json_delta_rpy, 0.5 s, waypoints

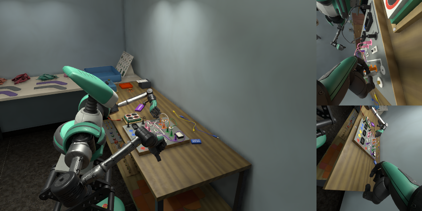R 437 -291 1006, 43 -3 -90, 8 100 0, 13, tips 18 28 106, 17 67 108, 7 44 74, -10 40 66, -22 39 60. L 532 381 869, 63 -41 -65, 54 84 0, 1, tips 19 -35 106, 20 -56 108, 7 -45 63, -11 -43 55, -22 -42 50. Base. Camera 309 -1164 1667, 12 90 -41, 99 -13 0

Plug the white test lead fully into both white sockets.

{"right": {"thumb": {"thumb_x": -0.3, "thumb_y": -0.6, "thumb_z": 0.3}, "index": {"index_x": 0.0, "index_y": 0.5, "index_z": -0.1}, "middle": {"middle_x": 0.0, "middle_y": -0.4, "middle_z": -0.4}, "ring": {"ring_x": -0.1, "ring_y": 0.5, "ring_z": 0.0}, "little": {"little_x": 0.2, "little_y": -0.1, "little_z": 0.0}}, "left": {"position": {"x": -0.7, "y": -0.6, "z": -10.2}, "rotation": {"roll": 0.0, "pitch": -0.1, "yaw": 0.0}, "grip": 0.00, "thumb": {"thumb_x": 1.0, "thumb_y": -8.1, "thumb_z": -4.0}, "index": {"index_x": 1.0, "index_y": 8.0, "index_z": -5.1}, "middle": {"middle_x": 0.0, "middle_y": 0.0, "middle_z": 0.1}, "ring": {"ring_x": 0.4, "ring_y": -0.3, "ring_z": 0.2}, "little": {"little_x": -0.2, "little_y": -0.2, "little_z": -0.2}}, "base": {"forward": 0.0, "left": 0.1, "turn_left": 0.0}}
